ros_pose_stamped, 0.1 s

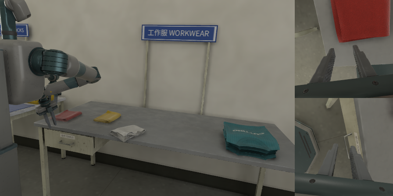R 387 82 847, 29 0 -96, 89 -37 27, 30. L 573 244 905, 0 12 -99, 0 -99 -12, 45. Base. Camera -726 -924 1375, 94 27 -22, 28 -96 5
right_pose: {position: {x: 0.3870, y: 0.0825, z: 0.8468}, orientation: {x: 0.818, y: 0.555, z: 0.121, w: 0.085}}
right_gripper: {position: 0.0296}
left_pose: {position: {x: 0.5728, y: 0.2438, z: 0.9053}, orientation: {x: -0.998, y: -0.002, z: 0.001, w: 0.061}}
left_gripper: {position: 0.0449}
base: {forward: 0.0000, left: 0.0000, turn_left: 0.000}

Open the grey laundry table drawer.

right_pose: {position: {x: 0.3881, y: 0.0484, z: 0.8157}, orientation: {x: 0.765, y: 0.620, z: 0.132, w: 0.115}}
left_pose: {position: {x: 0.5729, y: 0.2438, z: 0.9053}, orientation: {x: -0.998, y: -0.002, z: 0.000, w: 0.061}}
